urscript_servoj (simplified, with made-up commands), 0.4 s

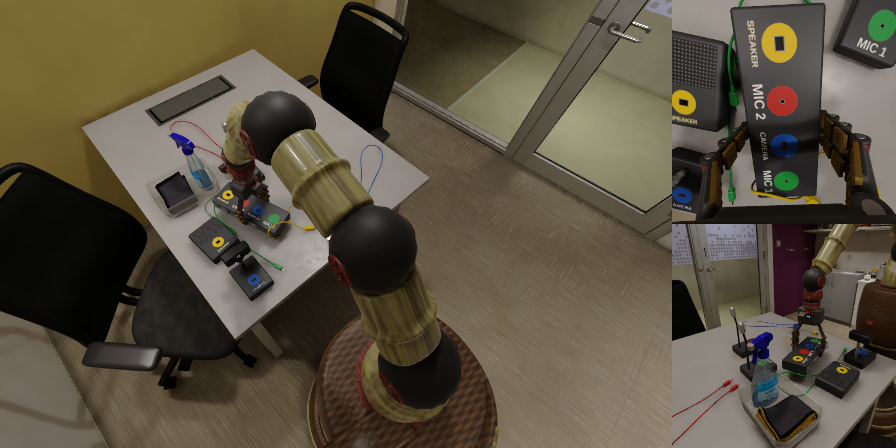R joints -5 39 31 71 3 36 152, 712 72 63, 6 4 -100, 51 -86 0, 96. Torso joints 244. Base. Head -31 58. Camera 45 158 971, 44 -28 -85, -52 -85 1
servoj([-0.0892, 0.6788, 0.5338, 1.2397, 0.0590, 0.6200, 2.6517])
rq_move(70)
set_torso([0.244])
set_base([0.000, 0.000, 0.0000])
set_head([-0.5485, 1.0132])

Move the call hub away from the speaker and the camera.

servoj([-0.0325, 0.5307, 0.6323, 1.3406, 0.3739, 0.4342, 2.2344])
rq_move(90)
set_base([0.000, 0.000, 0.0001])
